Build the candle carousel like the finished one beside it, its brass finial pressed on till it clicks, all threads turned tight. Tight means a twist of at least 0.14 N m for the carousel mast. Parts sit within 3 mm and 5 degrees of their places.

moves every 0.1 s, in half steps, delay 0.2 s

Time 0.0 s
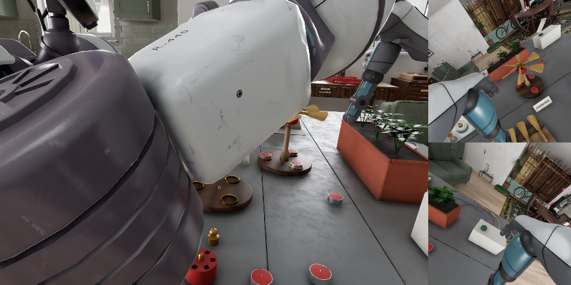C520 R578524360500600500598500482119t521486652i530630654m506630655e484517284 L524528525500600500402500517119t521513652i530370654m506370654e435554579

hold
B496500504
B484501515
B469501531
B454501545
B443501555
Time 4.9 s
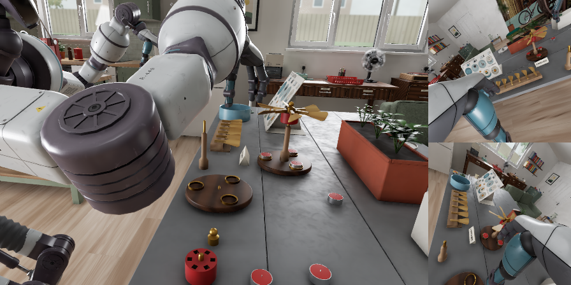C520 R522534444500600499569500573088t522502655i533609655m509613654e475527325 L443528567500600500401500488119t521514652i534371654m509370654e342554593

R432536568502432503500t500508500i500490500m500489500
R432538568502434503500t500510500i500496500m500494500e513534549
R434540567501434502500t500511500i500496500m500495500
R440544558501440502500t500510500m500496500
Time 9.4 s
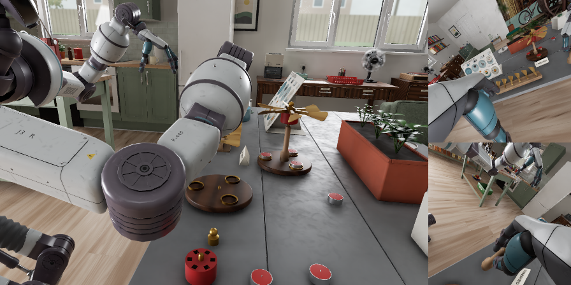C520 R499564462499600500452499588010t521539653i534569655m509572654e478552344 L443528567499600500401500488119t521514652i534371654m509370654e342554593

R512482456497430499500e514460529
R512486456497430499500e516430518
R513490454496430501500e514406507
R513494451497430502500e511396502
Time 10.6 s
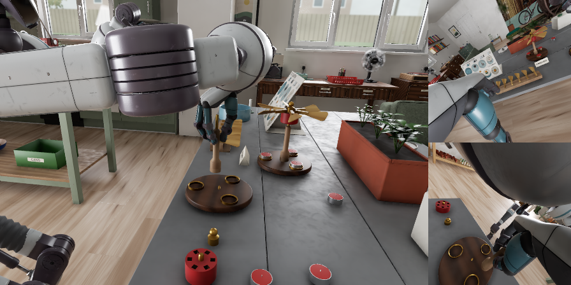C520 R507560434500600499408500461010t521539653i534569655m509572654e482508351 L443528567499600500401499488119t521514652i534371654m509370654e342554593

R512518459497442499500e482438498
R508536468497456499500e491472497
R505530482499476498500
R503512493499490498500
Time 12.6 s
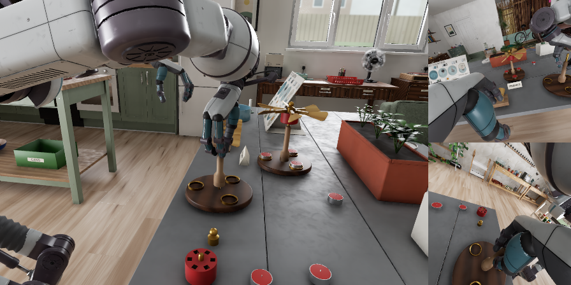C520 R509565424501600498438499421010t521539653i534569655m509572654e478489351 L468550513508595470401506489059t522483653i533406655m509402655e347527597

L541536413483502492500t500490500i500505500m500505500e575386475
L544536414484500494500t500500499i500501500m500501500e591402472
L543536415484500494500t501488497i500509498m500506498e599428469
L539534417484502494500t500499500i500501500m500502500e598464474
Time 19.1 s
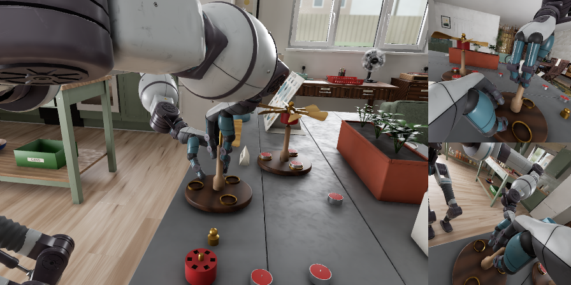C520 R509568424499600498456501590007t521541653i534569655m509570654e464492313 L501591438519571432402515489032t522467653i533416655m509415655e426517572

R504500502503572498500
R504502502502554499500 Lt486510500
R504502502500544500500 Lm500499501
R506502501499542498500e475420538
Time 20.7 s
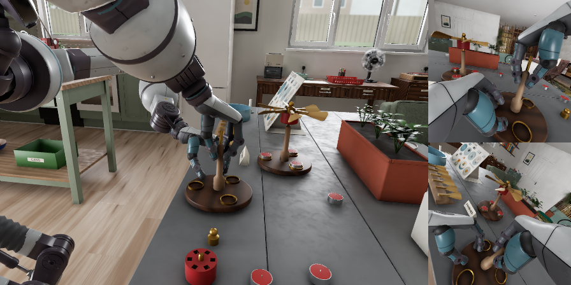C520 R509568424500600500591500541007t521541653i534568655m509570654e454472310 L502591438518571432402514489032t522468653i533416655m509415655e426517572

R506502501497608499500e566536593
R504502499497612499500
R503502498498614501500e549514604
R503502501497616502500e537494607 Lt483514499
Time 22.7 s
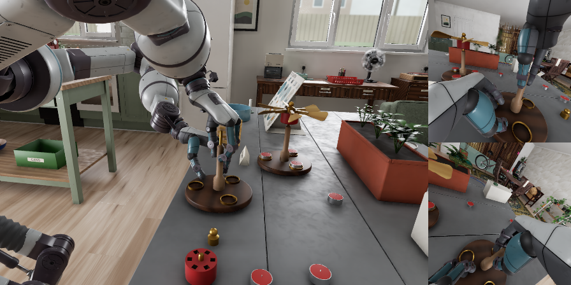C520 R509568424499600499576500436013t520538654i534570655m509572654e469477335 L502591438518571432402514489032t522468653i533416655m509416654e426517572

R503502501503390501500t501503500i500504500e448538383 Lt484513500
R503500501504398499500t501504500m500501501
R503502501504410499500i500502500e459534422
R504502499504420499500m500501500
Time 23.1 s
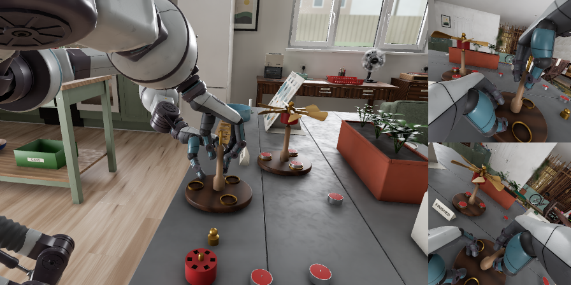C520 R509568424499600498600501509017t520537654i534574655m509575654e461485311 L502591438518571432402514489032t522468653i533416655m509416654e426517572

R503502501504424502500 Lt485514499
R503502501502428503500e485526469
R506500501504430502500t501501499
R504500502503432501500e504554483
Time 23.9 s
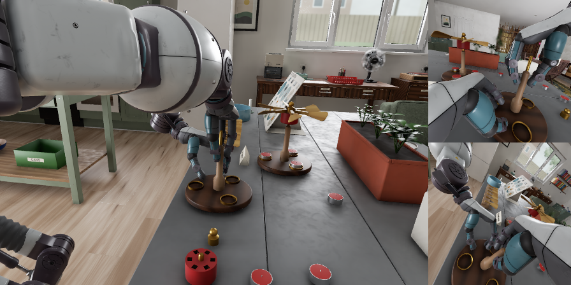C520 R509567424501600499539500592017t521539653i534576655m509576654e455501296 L502591438518571432402514489032t522468653i533416655m509416654e426517572

R502502503499418503500 Lt500487497m499507498
R501502502499410503500e548540559 Lt499494499i500501500m499505499
R501502502499398503500e556528578 Lt499511503i501493502m499499502
R501502502499388503500 Lm499498502
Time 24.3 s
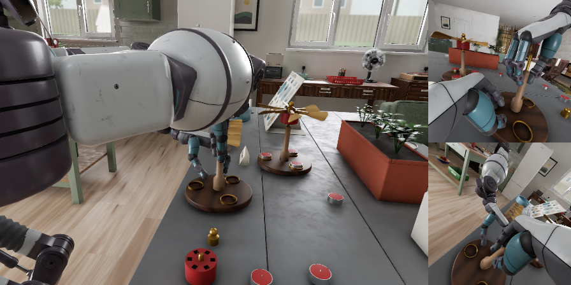C520 R509567424500600500487500599016t522539653i534576655m509576654e461513301 L502591438519571432402516489018t522458651i533423653m510417653e426517572

R502500503499382503500e562514610 Lm498497502
R502502503497380502500e556492616 Lt498510502i500498500
R502502503496380501500e548478614 Lt497510501m498497502
R501500504496380501500e538462609 Lt497511502
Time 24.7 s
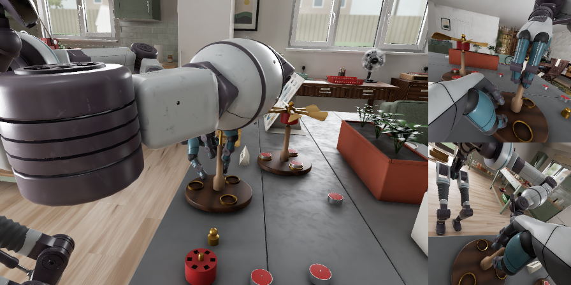C520 R509568424500600501423499564016t522540653i534576655m509576654e472519318 L502591438520571433402517489025t524462652i534416655m510417654e426518572

R501502502496380501500e526424602 Lt496511501
R501498502497380499500e511382593 Lt495510501m499497503e503508498
R501500502496380501500e496368586 Lt495510501
R503496501497386499500e488382570 Lt494510501
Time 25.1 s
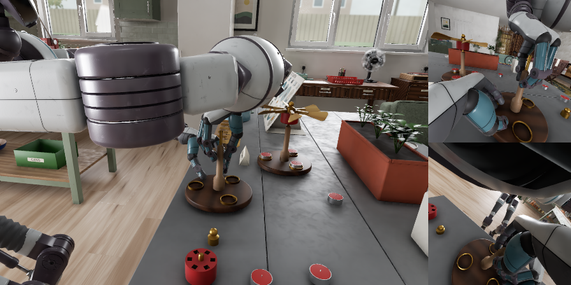C520 R509568424500600502401500486016t522540653i534576655m509576654e479511338 L502591438519571432402516489029t524466653i534415655m509417654e426517572

R502500499496422501500 Lm499496502
R502500499497466499500e495470518 Lt493509501m499496502
hold
Lt493509501
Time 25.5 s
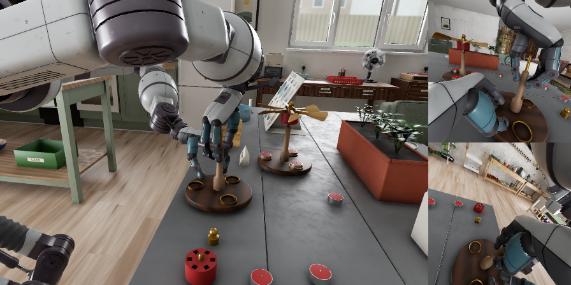C520 R509567424499600501436500423016t522539653i534576655m509576654e478490351 L501591438519571432402516489032t524468653i534415655m509416655e426518572

Lt492509501
Rt499500500i500496500m500497500 Lm499495502
R504502499500502500500t499500500i500495500m500496500 Lt491509501
Rt499500500i500494500m500496500 Lm499495501
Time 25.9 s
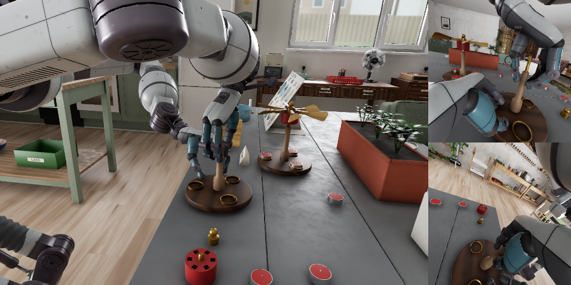C520 R509568424500600500438500421016t521539653i534576655m509576654e478489351 L502591438519571432402516489032t523468653i534415655m509416655e426518572

R502502499500504500500t501500500i500494500m500495500 Lt491509500
R502502499500508500500t501500500i500494500m500495500
R503504501500512500500i500499500m500495500 Lt490510500
R503504501500518500500t500503500i500498499m499500500
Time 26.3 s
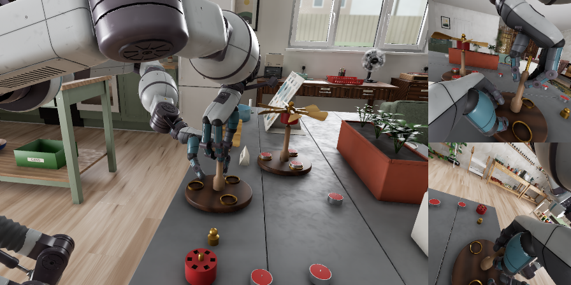C520 R509567424500600500437500423011t521538653i534570655m509571654e478489351 L501591438519571432402515489033t523468653i534415655m508415655e426517572

R503504501500528500500t501507498i499496498m499498498e501502497 Lm500496502
R503502501501550502500t501511497i499494498m499497498 Lt489510501
R503502501501586502500t501509497e497506473
R503502501501612502500t501508498 Lt489510500m500497501
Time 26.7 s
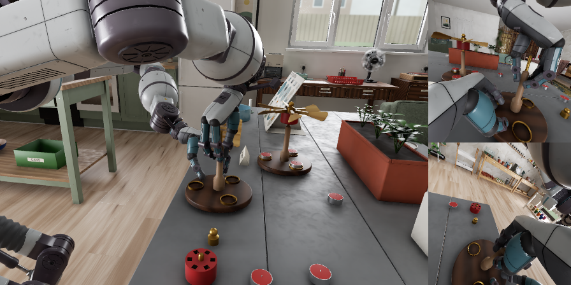C520 R509568424500600500425500434009t521540653i534568655m509569654e478490350 L502591438519571432402515489033t523468653i534415655m509415654e426517572

R503502501500624500500t502508498e484508427 Lt488510500
R503502501501626502500t503509498m500497498e472498409
R503502501503626501500t503510497i498494498m500496498e462490398 Lm500498501
R503502501503626501500t503511497e451486389 Lt487509500
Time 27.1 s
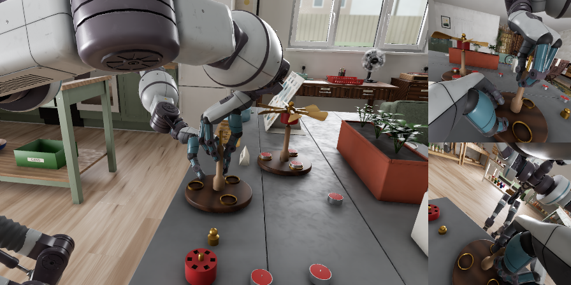C520 R509568424500600499400500505007t520541653i534567655m508569654e476491342 L502591438519571432402515489034t523469653i534415655m509414655e426517572

R504502499503626501500e441476388 Lm500499501
R503502501504624499500e433462398
R503502501503620498500e428442415 Lt486509500m500500501
R503502501503608498500
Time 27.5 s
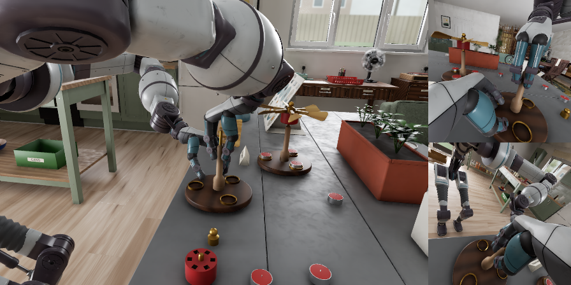C520 R509568424499600498431501573007t520541653i534567655m509569654e468488322 L502591438518571432402515489034t523469653i534415655m509414655e426517572

R503500501503582498500e449434473 Lm500501500
R503502501503556498500 Lt486510500
R503502501501542497500e469436511
R503502501501540497500 Lm500502499
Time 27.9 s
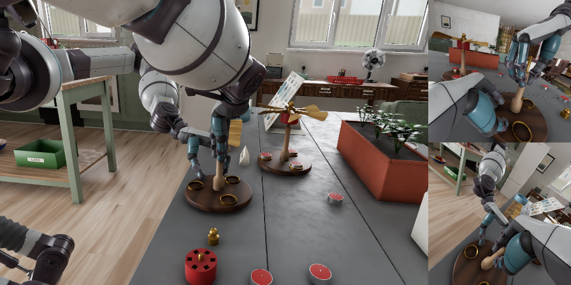C520 R509568424498600500503500600007t520541653i534567655m509569654e456475310 L502591438519571432402515489034t522468653i534415655m509414655e426517572

R503502501499540498500e475438524 Lt485510499
R504502499500540500500e481466508
R504502499500540500500t504511497i498493497e488490493
R504502499500542500500t504507498i498495498m500498499e491502487 Lt484510500m500501500
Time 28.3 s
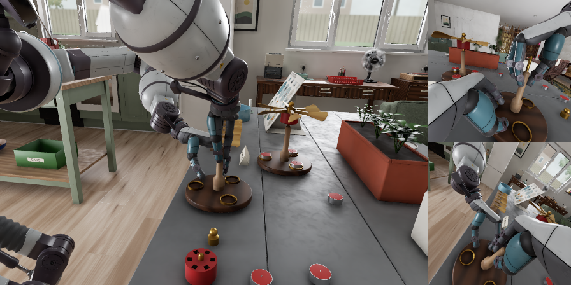C520 R509568424499600500531500595007t520541653i534567655m509569654e450463313 L502591438518571432402514489033t523468653i534415655m509415655e426517572

R503502501499542498500t504508498e493500490
R503502501499542498500t504509498i498494498m500497499e497500495
R504502499500542500500e499498498
R504502499500544500500t503510498e503506498 Lt484510499
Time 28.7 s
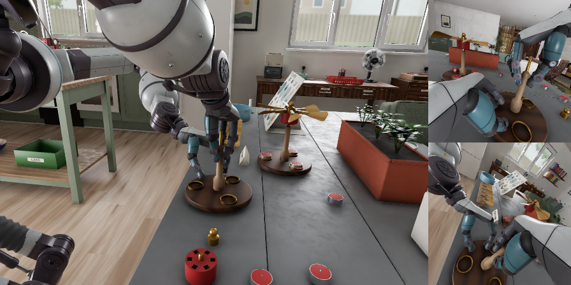C520 R509568424499600500554500584007t521541653i534568655m509569654e448462312 L502591438518571432402514489033t522468653i534415655m509415655e426517572

R504502499500552500500i498493498e511526491 Lt483510499
R504502499500560500500m500496498e522548486
R504502499499566498500t502510497i498492497e534564490 Lm500499500
R506504501499574498500e545570504
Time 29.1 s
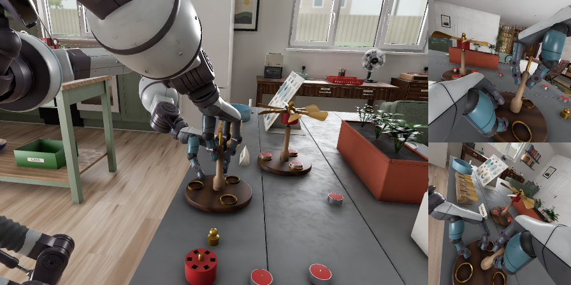C520 R509568424499600500580501559007t521541653i534568655m509569654e449464311 L502591438518571432402514489032t522468653i534415655m509416654e426517572

R504504499500586500500e550548537
R504502499500596500500 Lt483510500
R504502499497608499500e549476604
R504502499496618501500e549468630
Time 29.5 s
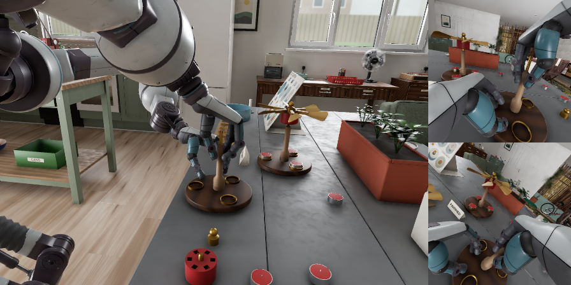C520 R509568424499600501600501509007t521541653i534568655m509569654e457476311 L502591438518571432402514489033t522468653i534415655m509415654e426517572

R503502501497624502500e546474633 Lt482511499
R503502501497626502500
R502502499497626502500e537504612
R502502499497624502500e525498601
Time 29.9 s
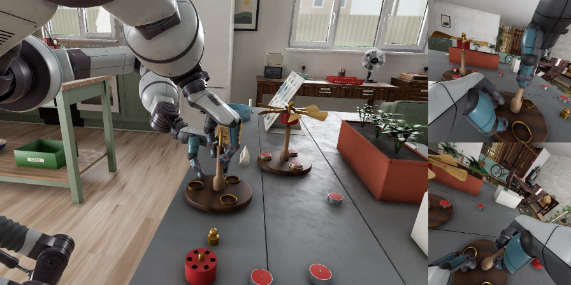C520 R509568424500600502575501433007t521540653i534567655m509569654e466473333 L502591438518571432402514489032t522468653i534415655m509415654e426517572

R503502501497588502500
R503502501497540502500
hold
hold
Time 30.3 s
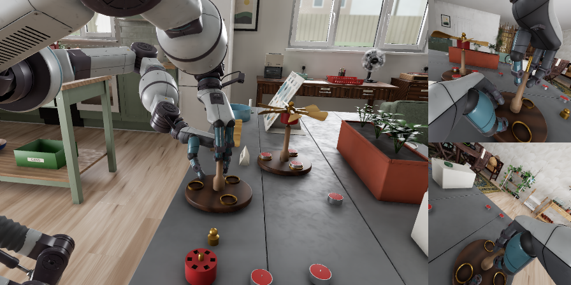C520 R509568424500600500513500401007t520541653i533567655m509569654e472473351 L502591438518571432402514489033t522468653i534415655m509415654e426517572

hold
R503502501500490500500t502507498i499496498m500498499e496490501
R503502501500472500500t500501500i500499500m500499500e492486491 Lt482511498
R503502501500436500500t500499500i500501500m500501500
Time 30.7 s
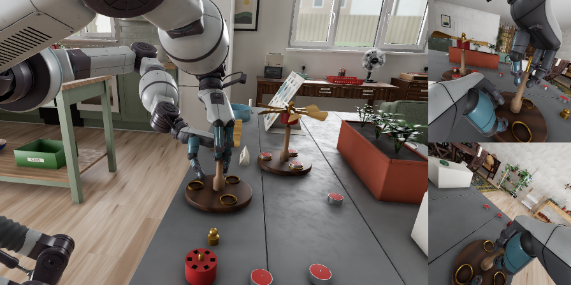C520 R509568424500600500512500401007t520540653i533567655m509569654e472473352 L502591438518571432402514489033t522468653i534415655m509415654e426517572

R503502501501404502500e485508426
R503502501501386502500t499499500i500501500m500501500e485532393
R504502499501382502500m500501500e483560368
R503502501502380499500t500497500i500502500m500503500e479588354 Lt483510500m500501500
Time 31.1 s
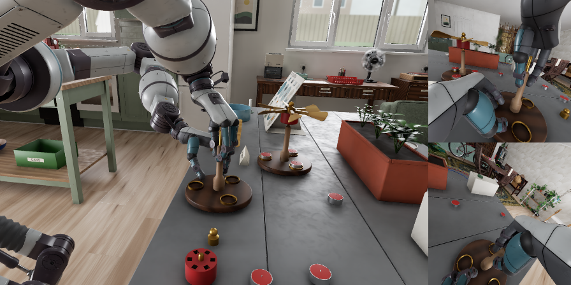C520 R509568424499600500558500419011t521539653i534569655m509570654e470472345 L502591438518571432402514489033t522469652i534415655m509415654e426517572

R502504499502382499500m500503499
R502502499504388499500m500502500
R503502501503392501500t500501500i500502500m500502500e448540391 Lt484510500
R503502501503402501500t500502500i500505500m500503501 Lt484510500
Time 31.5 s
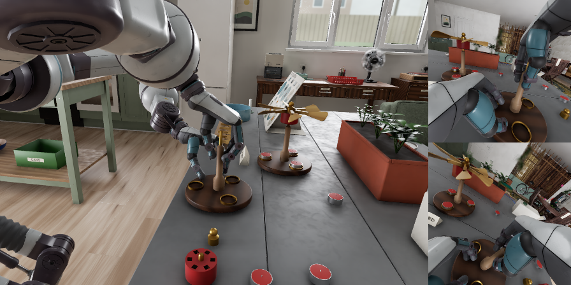C520 R509568424500600498599500487015t521536653i534571655m509573653e466486320 L502591438518571432402514489033t521469653i534415655m509416654e426517572

R503502501504412502500t501503500e460530431
R503504501505420504500t501503500
R504504499504424502500e477524460 Lt484510500
R504502499504428502500 Lt485510500
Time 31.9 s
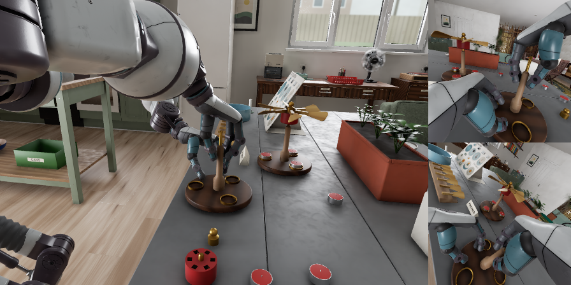C520 R509568424500600498586501551017t521538653i534575655m509576654e457492302 L501591438518571432402514489032t522468653i534415655m509416654e426517572

R503500501504432502500
R504502502504432502500e506552491
R506502501504430502500e517584496 Le503516498
R506504501502428503500e525588510 Lt486511499
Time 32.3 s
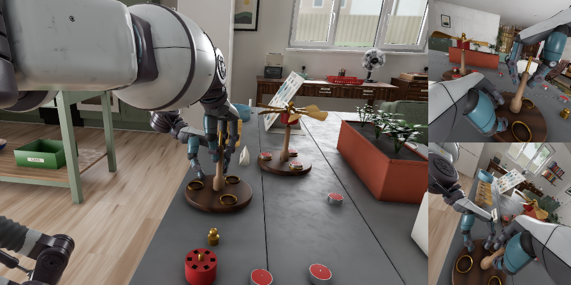C520 R509568424500600499556501583016t521539653i534576655m509576654e454497296 L501591438518571432402514489032t522468653i534415655m509416654e426517572

R503502501502428503500
R501504502499420503500
R501506502499412503500
R503502505499402503500e554532572
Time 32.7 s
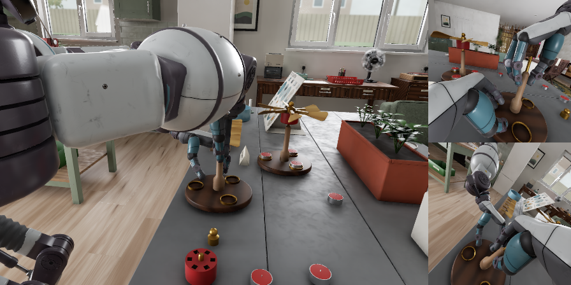C520 R509567424501600500503500600016t522539653i534576655m509576654e458511298 L502591438518571432402514489033t522469653i534415655m509416654e426516572

R502504503499392503500
R502502503498384504500e564518606 Lt487510500
R502500503498380504500e560500614 Lm499499500
R502500503497380502500e553478618 Lt487510501
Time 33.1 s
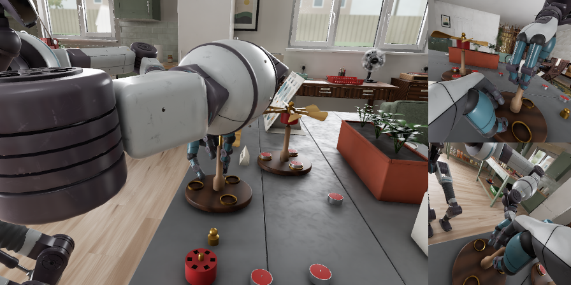C520 R509568424501600501446500584016t522539653i534576655m509576654e468519310 L502591438518571432402514489032t522468652i534415655m510416654e426517572

R502498503497380502500e542478609
R502500503496380501500e532450601 Lt487509501
R501504502496380501500e520404597
R502498503496382501500e503362589 Lm500501500e506510494
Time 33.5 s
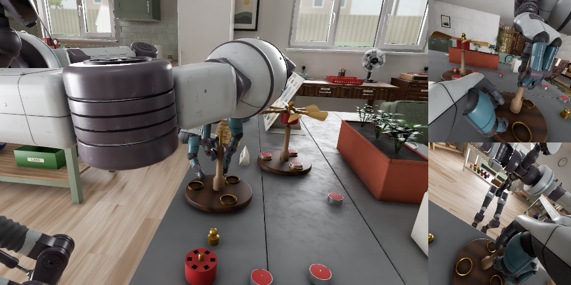C520 R509567424500600502401500517016t522539653i534576655m509576654e477517331 L502591438518571432402514489033t522469653i534415655m509415654e426517572

R501496502496382501500e490358580
R500502500496402501500e489408553
R503498498497444499500
hold
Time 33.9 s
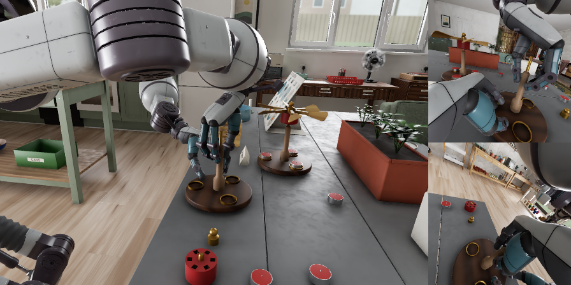C520 R509568424500600501427500431016t522539653i534576655m509576654e479496348 L502591438518571432402514489033t523468654i534415655m509415654e426517572

R503504498 Lt487510499
hold
Ri500497500m500499500
Ri500494500m500495500 Lt487510500
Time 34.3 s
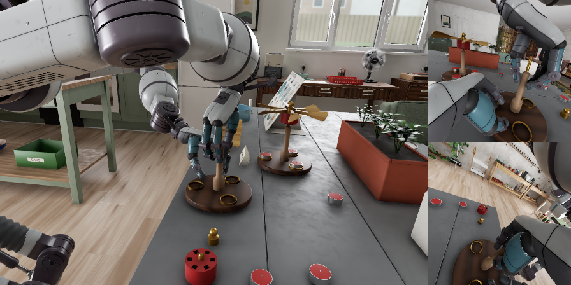C520 R509568424500600500439500421016t522539653i534576655m509576654e478491351 L502591438518571432402514489032t523468654i534415655m509415654e426517572

R503502501500502500500i500494500
R503502501500504500500i500493499m500495500
R503502501500506500500i500493499m500495500
R502502499501508502500t500501500i500498500m500499500
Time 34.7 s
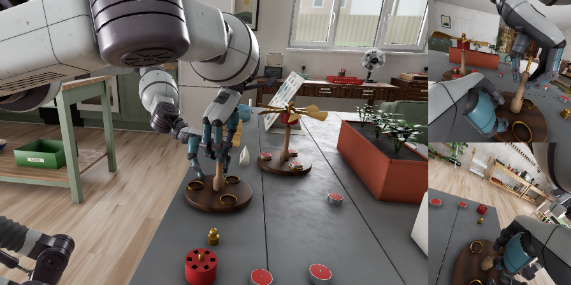C520 R509568424500600500438500422012t522539653i534571655m509572654e478491351 L502591438518571432402514489033t523469653i534415655m509415654e426517572

R503502501501514502500t500506499i499498499m500499499
R503504501500524500500t501511497i498497498m500497497e501500502 Lt488509500
R503504501498536501500t501513496i498496498m500495497 Lm501500501
R501502502500568500500e497504481
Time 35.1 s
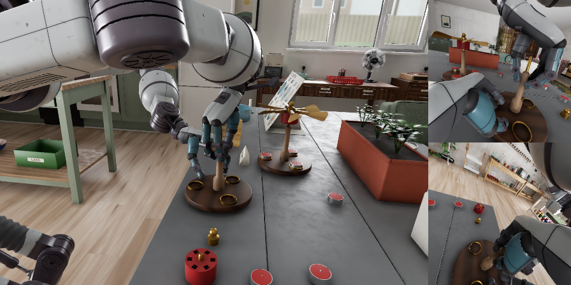C520 R509568424500600500432500427009t521540653i534568655m509571655e478492350 L502591438518571432402514489033t523469653i534415655m509415654e426517572

R503502501501600502500t502511497i499494498m499494498e493512457
R503502501503620501500e487508437
R503502501501626502500e477502417 Lt487508500m499500500
R503502501501626502500
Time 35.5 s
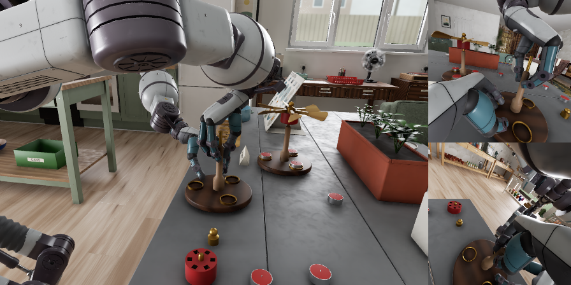C520 R509568424500600499404500472007t521541653i534568654m509570654e478492346 L502591438518571432402514489033t523469653i534415655m510416655e426517572

R503502501503626501500e456492388
R503502501503626498500e444478384
R503502501503626498500e436468391
R503502501504622499500e433460405
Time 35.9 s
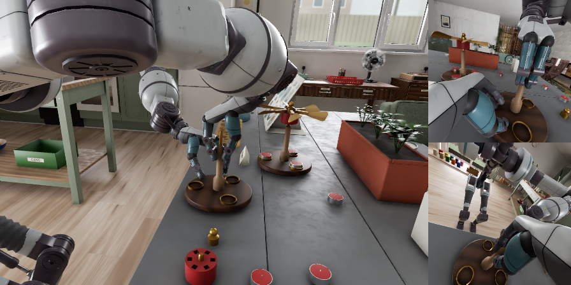C520 R509568424499600498417500556007t521542653i534568654m508569654e472492329 L502591438518571432402514489033t522469653i534415655m509416655e426517572

R504502499504616499500e430434429
R503502501503594498500
R503502501503568498500 Lt488508501
R504502499502550499500
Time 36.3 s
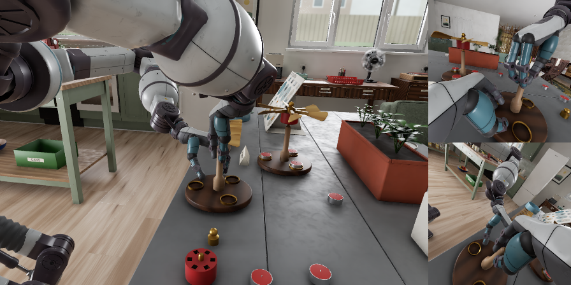C520 R509568424498600499486501599007t521542653i534568654m508569654e460482311 L502591438518571432402515489033t522469653i534415655m509415655e426517572

R504502502501546497500e470428520
R504502502499544498500
R503502501499544498500e476440525
R504502499500542500500e483474504
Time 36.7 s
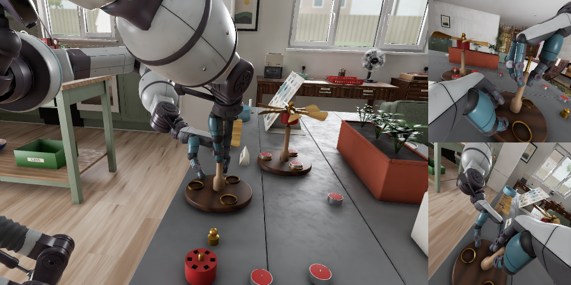C520 R509568424499600500523500597007t521541653i534568654m508569654e452469310 L501591438518571432402514489032t523468654i534415655m509415655e426517572

R504502499500542500500e490494492
R504502499500542500500e495500492
R504502499499542498500e497500495 Lt488509500
R504502499499542498500e499500498
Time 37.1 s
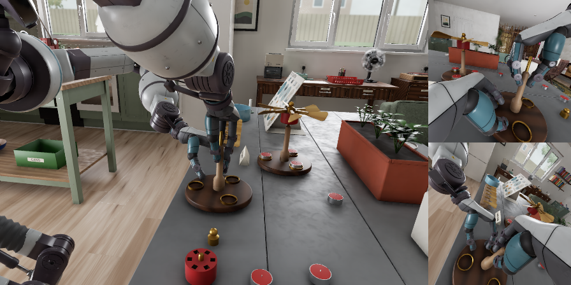C520 R509568424499600500551500586007t521541653i534568654m508569654e448462312 L501591438518571432402514489032t523468654i534415655m509415655e426517572

R504502499500542500500e503508498 Lt488510499
R504502499500552500500e512528490
R504502499500562500500e523550485
R504502499499568498500e532558491 Lm499500500
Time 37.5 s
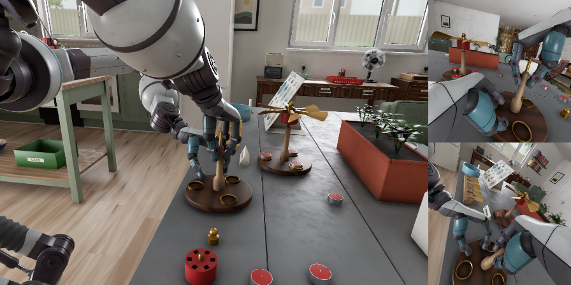C520 R509568424499600500571500571007t521541653i534568654m508569654e448463311 L501591438518571432402514489032t523468654i534415655m509415655e426517572

R504502499499572498500e544568505
R504502499500584500500e549548535
R506502498500596500500
R504502499497608499500e548474607
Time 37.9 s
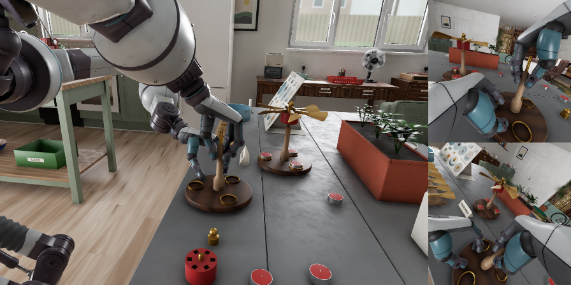C520 R509568424500600500595500533007t521541653i534568654m508569654e454474310 L502591438519571432402515489033t523469653i534415655m509415654e426517572

R504502499496618501500e548466629
R504502499496624501500e547476634 Lt488508501
R502504499497626502500e542492628
R502502499497628502500
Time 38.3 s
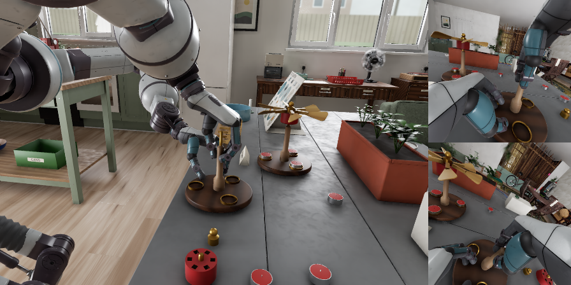C520 R509568424500600502587501451007t521541653i534568654m508568654e464473327 L502591438519571432402515489033t523469653i534415655m509415654e426517572

R502502499497624502500e526500598
R502502499497586502500 Lm500501500
R503502501497540502500
R502502499e500494514
